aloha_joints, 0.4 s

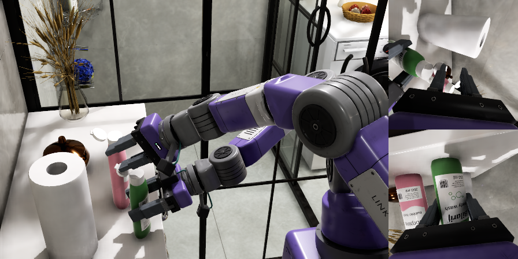R joints 107 76 71 137 -5 -32 -99, 435 -344 83, 94 4 -34, -4 100 -1, 59. L joints -67 67 -9 76 -82 36 16, 457 -356 206, 80 -28 -54, 51 -17 84, 35. Torso joints 367. Camera 431 416 791, -14 -82 -56, -99 16 0
[-1.166, 1.166, -0.159, 1.328, -1.435, 0.629, 0.285, 0.38, 1.864, 1.328, 1.235, 2.399, -0.086, -0.558, -1.720, 0.62, 0.367]

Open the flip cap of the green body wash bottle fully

[-1.210, 1.100, -0.165, 1.418, -1.444, 0.645, 0.325, 0.38, 1.865, 1.325, 1.233, 2.397, -0.079, -0.553, -1.717, 0.54, 0.367]
